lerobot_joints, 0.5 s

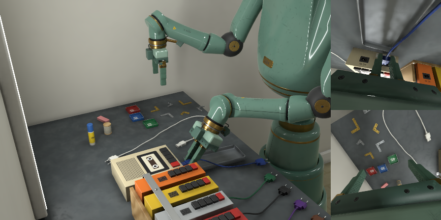R joints 25 -6 11 93 105 153 103, 448 -271 975, 0 0 -100, 0 100 0, 110. L joints 11 5 -42 78 0 -72 79, 442 90 823, 57 10 -82, -17 99 0, 18. Torso joints 484. Base. Camera 757 1024 1548, -22 -85 -48, -96 26 -3
{"right_j1.pos": 24.8, "right_j2.pos": -5.9, "right_j3.pos": 11.5, "right_j4.pos": 93.4, "right_j5.pos": 105.1, "right_j6.pos": 152.7, "right_j7.pos": 103.0, "right_grip.pos": 100, "left_j1.pos": 11.3, "left_j2.pos": 4.5, "left_j3.pos": -42.0, "left_j4.pos": 78.3, "left_j5.pos": -0.3, "left_j6.pos": -72.5, "left_j7.pos": 79.3, "left_grip.pos": 17, "t1.pos": 484.1, "forward.pos": 0.0, "left.pos": 0.0, "turn_left.pos": 0.0}

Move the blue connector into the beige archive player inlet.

{"right_j1.pos": 24.8, "right_j2.pos": -5.9, "right_j3.pos": 11.4, "right_j4.pos": 93.4, "right_j5.pos": 105.1, "right_j6.pos": 152.7, "right_j7.pos": 103.0, "right_grip.pos": 100, "left_j1.pos": 13.4, "left_j2.pos": -0.4, "left_j3.pos": -42.9, "left_j4.pos": 72.5, "left_j5.pos": -3.2, "left_j6.pos": -72.0, "left_j7.pos": 80.9, "left_grip.pos": 0, "t1.pos": 484.1, "forward.pos": -0.2, "left.pos": -0.1, "turn_left.pos": 0.0}
